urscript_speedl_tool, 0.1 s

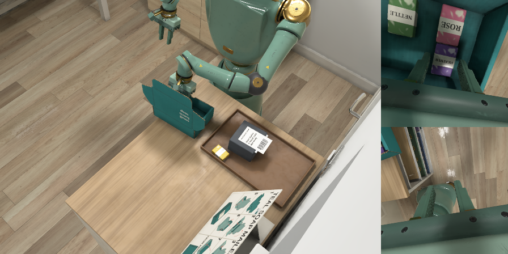R -92 1083 1177, -13 98 -16, -77 0 63, 36. L -26 1220 934, -15 97 -20, -82 0 58, 51. Base. Camera 2061, 2 84 55, 100 -2 0

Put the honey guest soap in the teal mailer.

speedl(in_tool([0.000, 0.000, 0.000, 0.00, 0.00, 0.00]), a=5) # right
rq_move(172) # right
speedl(in_tool([0.033, -0.050, -0.182, 0.00, 0.00, 0.00]), a=5) # left
rq_move(137) # left
set_base([0.000, 0.000, 0.00])
